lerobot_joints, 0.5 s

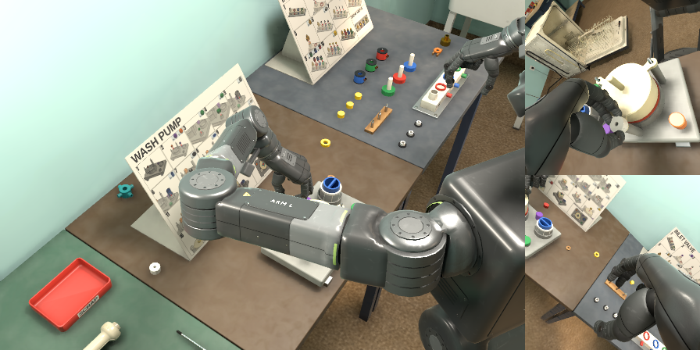R joints 59 64 -38 118 85 -79 6, 421 -250 1143, 0 0 -100, 76 65 0, 62, tips 15 9 124, 24 85 126, 6 85 125, -10 40 66, -22 39 60. L joints 80 45 -97 83 123 -75 -97, 423 193 948, 1 -1 -100, 57 82 0, 16, tips 15 -31 124, 24 -63 125, 6 -60 125, -10 -43 56, -22 -42 51. Torso joints 390. Base. Camera -332 608 1927, 63 -28 -72, -41 -91 1
{"right_j1.pos": 58.8, "right_j2.pos": 64.4, "right_j3.pos": -38.1, "right_j4.pos": 117.8, "right_j5.pos": 84.7, "right_j6.pos": -79.5, "right_j7.pos": 6.2, "right_grip.pos": 64, "right_thumb_x.pos": 14.6, "right_thumb_y.pos": 8.5, "right_thumb_z.pos": 124.5, "right_index_x.pos": 24.1, "right_index_y.pos": 85.2, "right_index_z.pos": 125.5, "right_middle_x.pos": 6.1, "right_middle_y.pos": 85.3, "right_middle_z.pos": 125.3, "right_ring_x.pos": -9.9, "right_ring_y.pos": 40.4, "right_ring_z.pos": 65.6, "right_little_x.pos": -21.5, "right_little_y.pos": 39.4, "right_little_z.pos": 59.6, "left_j1.pos": 79.5, "left_j2.pos": 45.0, "left_j3.pos": -96.7, "left_j4.pos": 82.7, "left_j5.pos": 122.7, "left_j6.pos": -75.3, "left_j7.pos": -96.6, "left_grip.pos": 16, "left_thumb_x.pos": 14.5, "left_thumb_y.pos": -30.6, "left_thumb_z.pos": 124.1, "left_index_x.pos": 24.3, "left_index_y.pos": -62.8, "left_index_z.pos": 125.2, "left_middle_x.pos": 6.0, "left_middle_y.pos": -59.9, "left_middle_z.pos": 125.3, "left_ring_x.pos": -9.9, "left_ring_y.pos": -42.6, "left_ring_z.pos": 55.6, "left_little_x.pos": -21.9, "left_little_y.pos": -42.1, "left_little_z.pos": 50.6, "t1.pos": 389.8, "forward.pos": 0.0, "left.pos": 0.0, "turn_left.pos": 0.0}

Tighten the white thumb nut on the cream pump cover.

{"right_j1.pos": 58.8, "right_j2.pos": 64.5, "right_j3.pos": -38.1, "right_j4.pos": 117.9, "right_j5.pos": 84.7, "right_j6.pos": -79.5, "right_j7.pos": 6.3, "right_grip.pos": 64, "right_thumb_x.pos": 14.7, "right_thumb_y.pos": 8.2, "right_thumb_z.pos": 124.5, "right_index_x.pos": 24.1, "right_index_y.pos": 85.4, "right_index_z.pos": 125.6, "right_middle_x.pos": 6.1, "right_middle_y.pos": 85.5, "right_middle_z.pos": 125.3, "right_ring_x.pos": -9.9, "right_ring_y.pos": 40.7, "right_ring_z.pos": 64.9, "right_little_x.pos": -21.5, "right_little_y.pos": 39.5, "right_little_z.pos": 59.4, "left_j1.pos": 79.7, "left_j2.pos": 43.3, "left_j3.pos": -96.7, "left_j4.pos": 81.1, "left_j5.pos": 122.2, "left_j6.pos": -79.5, "left_j7.pos": -100.6, "left_grip.pos": 1, "left_thumb_x.pos": 9.4, "left_thumb_y.pos": -58.4, "left_thumb_z.pos": 112.3, "left_index_x.pos": 22.2, "left_index_y.pos": -49.8, "left_index_z.pos": 121.0, "left_middle_x.pos": 5.7, "left_middle_y.pos": -46.2, "left_middle_z.pos": 118.3, "left_ring_x.pos": -10.0, "left_ring_y.pos": -42.8, "left_ring_z.pos": 55.3, "left_little_x.pos": -21.5, "left_little_y.pos": -42.1, "left_little_z.pos": 50.6, "t1.pos": 389.8, "forward.pos": 0.0, "left.pos": 0.0, "turn_left.pos": 0.0}
